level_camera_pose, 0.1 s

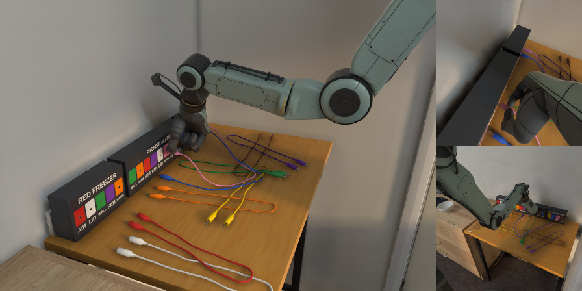R -120 450 925, -41 88 -23, 37 39 84, 0, tips 23 43 129, 25 67 131, 8 54 77, -13 52 68. Camera 494, 0 41 91, 100 0 0
R470612481459588477537539584000t500500500i500500500m500500500r500500500

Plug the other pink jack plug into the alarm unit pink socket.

R468612482t504524486i505477483m500500499r500500499
